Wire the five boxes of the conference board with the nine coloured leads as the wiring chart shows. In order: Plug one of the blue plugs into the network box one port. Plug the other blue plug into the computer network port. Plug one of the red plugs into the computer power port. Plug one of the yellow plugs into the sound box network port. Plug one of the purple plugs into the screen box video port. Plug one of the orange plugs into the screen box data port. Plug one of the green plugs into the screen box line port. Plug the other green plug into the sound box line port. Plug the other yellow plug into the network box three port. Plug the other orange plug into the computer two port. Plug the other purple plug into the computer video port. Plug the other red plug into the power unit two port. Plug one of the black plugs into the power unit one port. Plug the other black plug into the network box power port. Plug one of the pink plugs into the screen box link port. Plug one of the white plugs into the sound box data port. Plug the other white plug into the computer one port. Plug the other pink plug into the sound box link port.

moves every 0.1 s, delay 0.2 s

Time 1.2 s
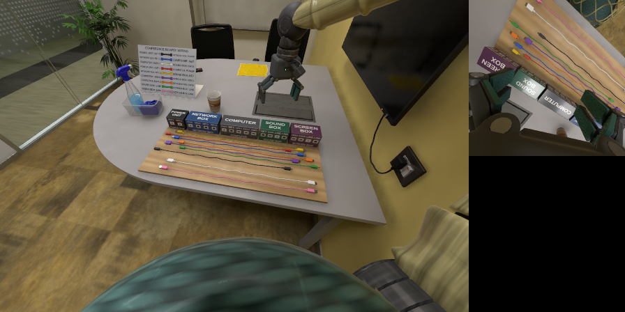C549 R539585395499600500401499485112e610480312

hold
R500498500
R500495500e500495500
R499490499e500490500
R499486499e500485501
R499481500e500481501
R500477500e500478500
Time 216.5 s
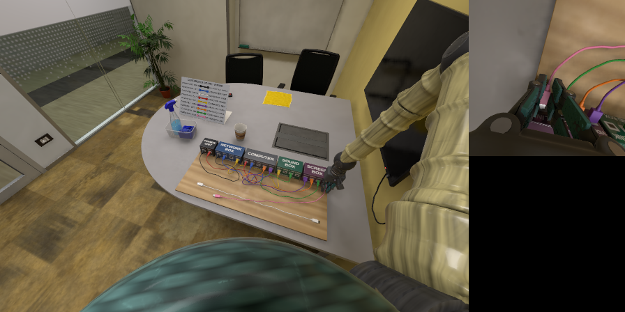C549 R622704372502600501406502534014e622529343

R500498503
hold
R500500500500500500500
R499499500
hold
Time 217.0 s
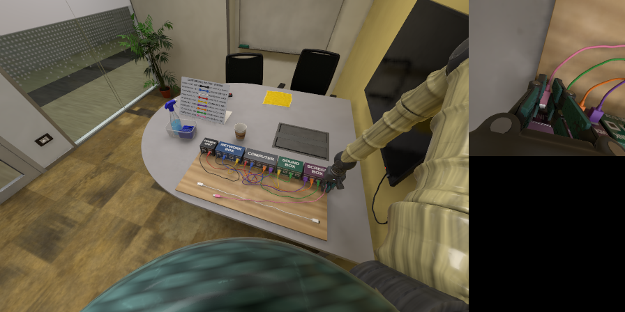C549 R622704372502600501406501534014e625530341

hold
hold
hold
hold
R501498501
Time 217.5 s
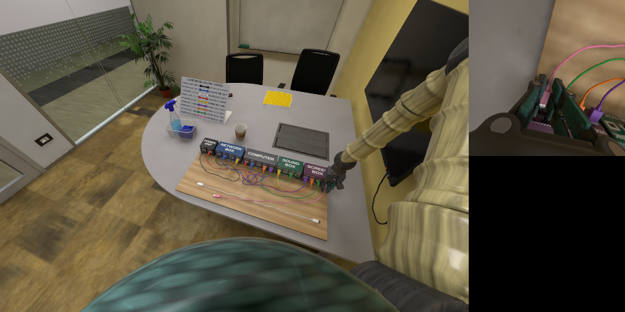C549 R622704372502600501406501534014e625530342

R502498503
R503498506
R503498508
R504497510
R504497511
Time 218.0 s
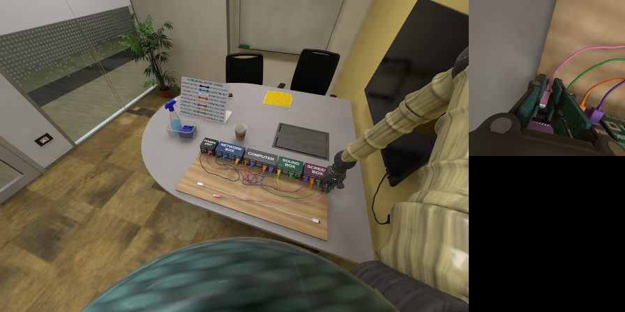C549 R623704372501600499406501534014e628531340

R504497511
R498500497500500500500
hold
hold
R500500500
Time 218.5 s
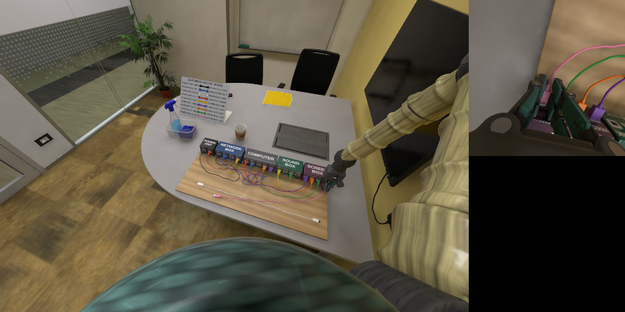C549 R622704373500600499406501534014e630532338

hold
hold
R500501500504500498500
R500502500508501497500
R499501500506501497500
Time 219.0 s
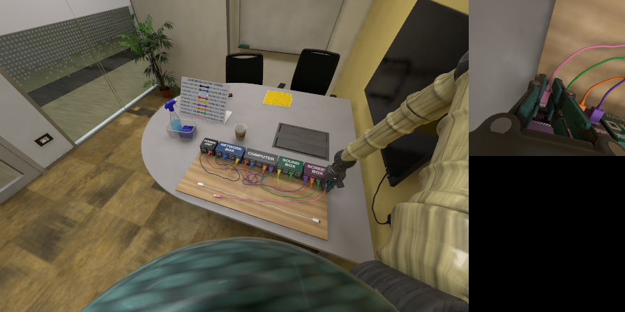C549 R623704373501600500406501534014e629532339

hold
hold
hold
R501499501
R501499503
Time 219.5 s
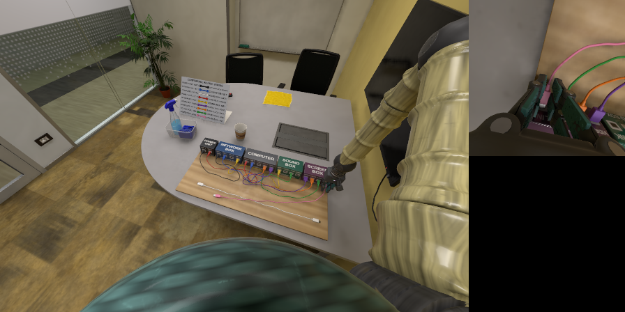C549 R623705373504600507406502535014e614529349

R502499505
R503499507e510501494
R503499508
R504499509
R504499510
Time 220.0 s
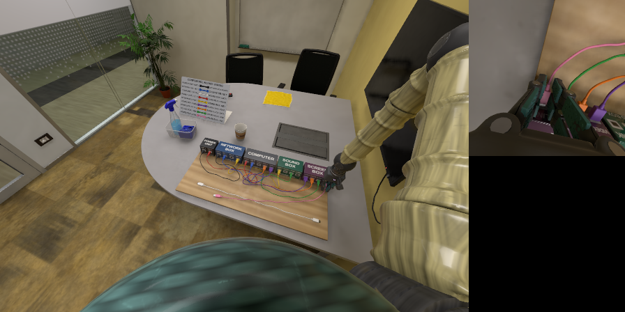C549 R623705374504600506406501534014e617530347

R500500500500500500500
R500500499501500499500
R500500499501500499500
hold
hold
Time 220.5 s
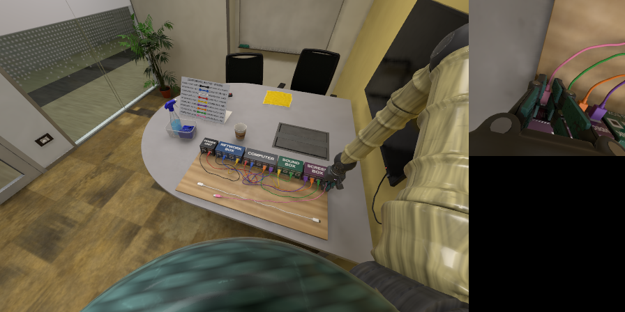C549 R623705374504600507406501534014e618530346

hold
R501498500497501500500
R501496500493501501500e540507474
R502495500493500503500e540510473
R502494501494500503500
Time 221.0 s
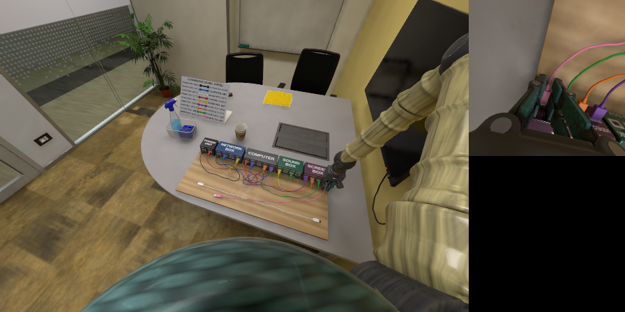C549 R624704374503600502406502535014e624530342

R502495501496501501500
hold
hold
hold
R502497501
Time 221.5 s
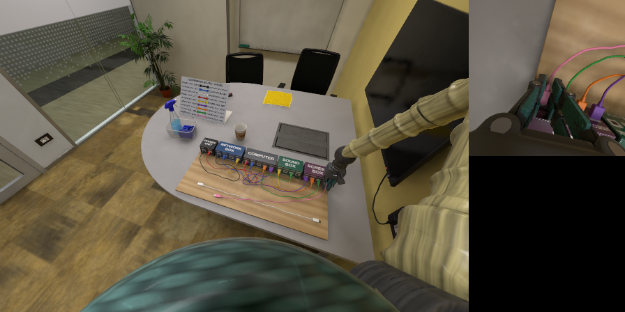C549 R623703374498600493406501534014e637535333

R502497502
R503496504
R504497505
R504497506
R504497507
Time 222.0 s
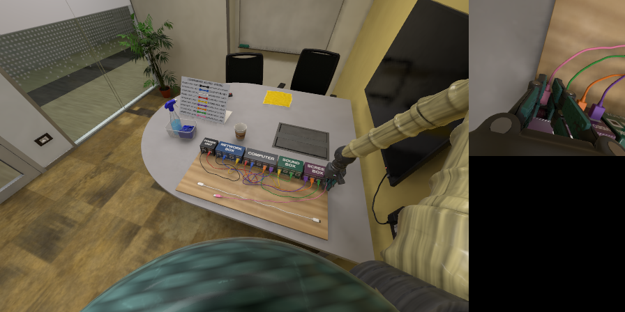C549 R623703375498600493406501534014e638536333

hold
R504497506
hold
hold
hold
R504497506
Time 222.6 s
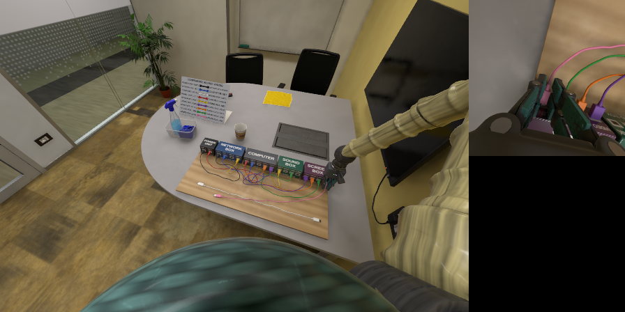C549 R624703375498600492406501534014e638536333

R505497508
R500500500500500500500
hold
hold
hold
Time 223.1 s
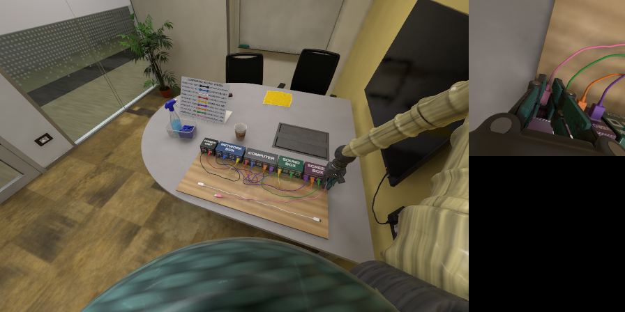C549 R624704376498600493406501534014e638537333

hold
hold
R498500496
R497499493
R496499490
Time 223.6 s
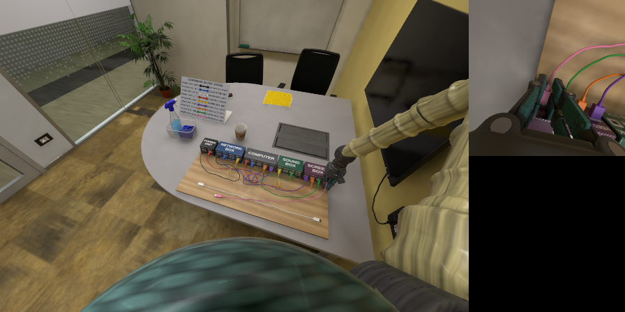C549 R624704376498600493406501534014e638536333

R496499491
R498500495
R499500498
hold
R499499500500501499500
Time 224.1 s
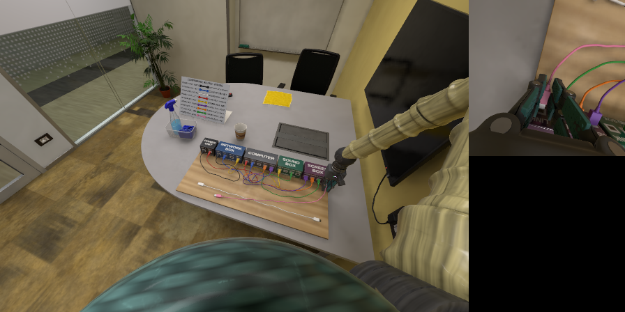C549 R623704372498600492406501534014e637535334

hold
R499499500500500500500
hold
hold
hold
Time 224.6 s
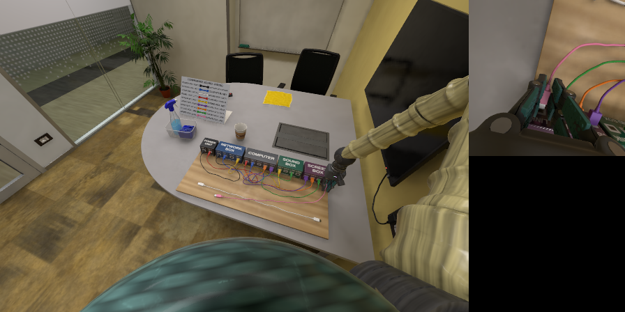C549 R623703373499600492406501535014e636534334

hold
hold
R500500500
hold
hold
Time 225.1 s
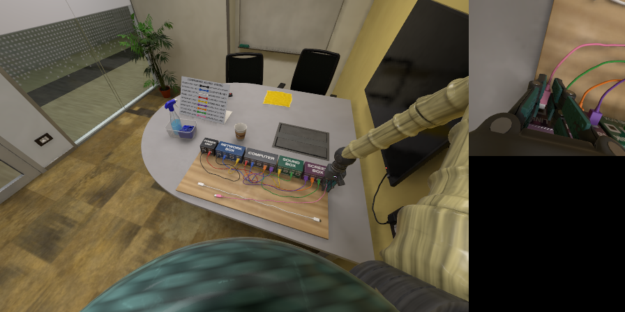C549 R623704373499600492406501535014e636535334

hold
R499507499504499499500
R499515498507499498500
R499514498506499499500
R499509499
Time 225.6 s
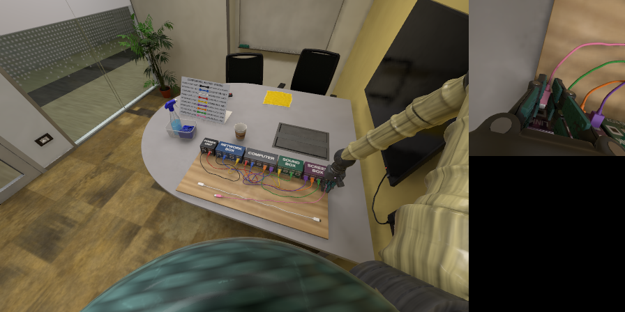C549 R623706373499600496406501534014e634535336

R500505499
R500503499
hold
hold
hold
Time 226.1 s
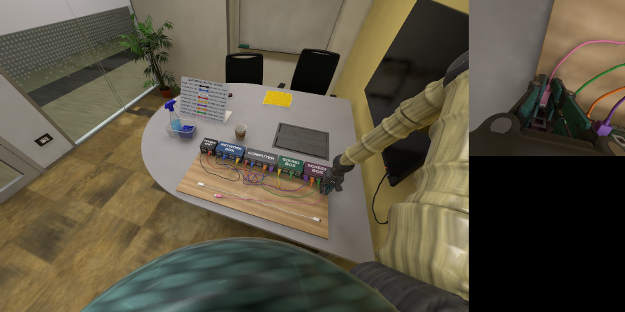C549 R623710372500600500406500533014e629537341

hold
hold
hold
R499500500500500500510
hold
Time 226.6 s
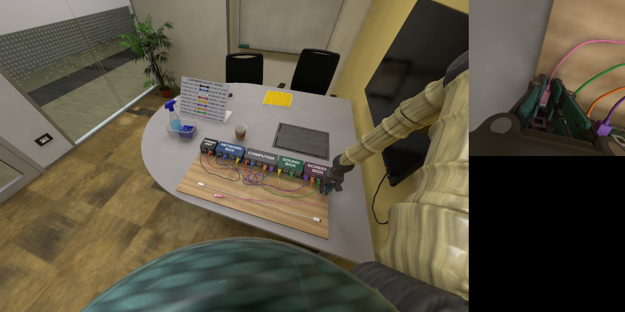C549 R623710372500600500406500533014e629537341

R500501499500500500492
R500503500500500500490
R499505500
R499504500500500500497
hold
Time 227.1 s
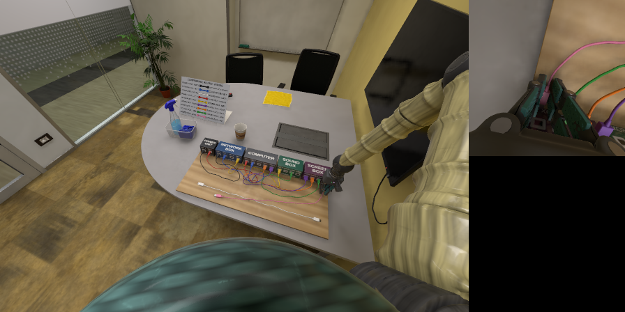C549 R623711372500600500406500533015e629538341

R500502499
R500503499500500500496e504504498
R500505499500500500508e504506499
R500507499e502507501
R500499500e501500499
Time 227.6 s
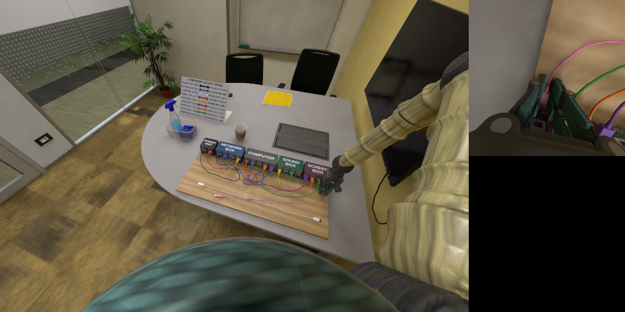C549 R623712372500600500406500533014e630538342

Re502497497
hold
hold
hold
hold
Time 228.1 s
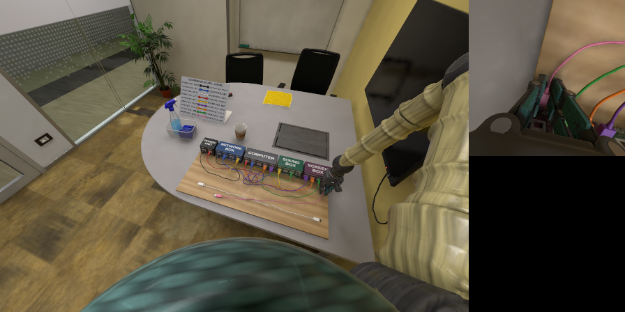C549 R623712372500600500406500534014e630538341

R500500499500500500490
hold
hold
R499499500
hold
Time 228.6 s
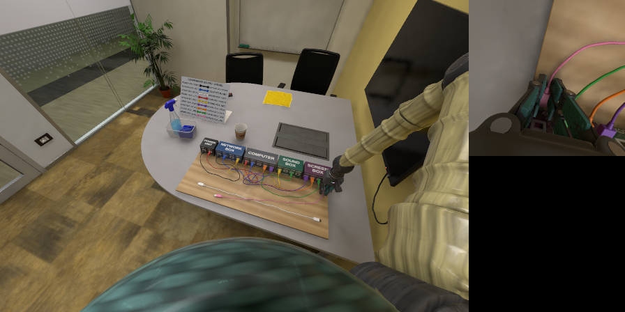C549 R623712372500600500406500534014e630538341

hold
R499499500500499500510
R499499500500499500509
hold
R500500500
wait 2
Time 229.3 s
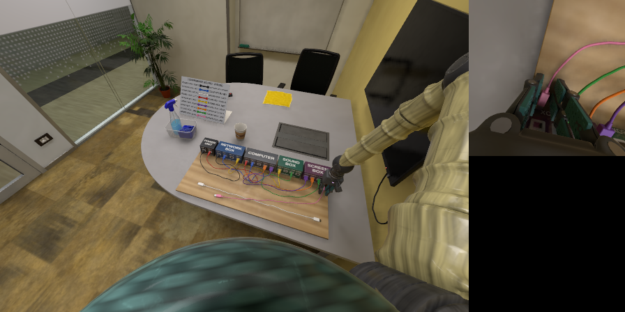C549 R623712372500600500405500533023e630538341

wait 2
R499489499500500499505
R499480499500500499508
R499478500
R499482500
R500488499
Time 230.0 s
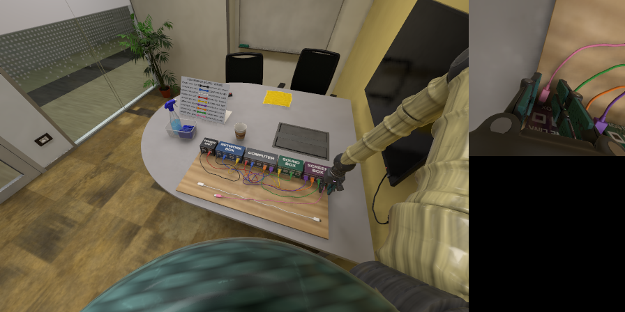C549 R623707372501600500405500532031e629534340

R500493500
R499495500
R499496499500500500503
hold
hold
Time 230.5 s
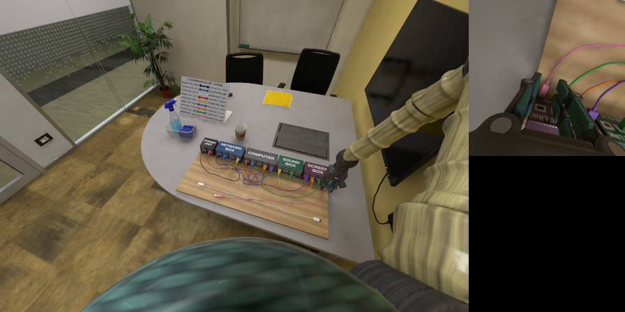C549 R623702372500600500405500532031e630529337

hold
hold
R499499500
hold
hold
hold
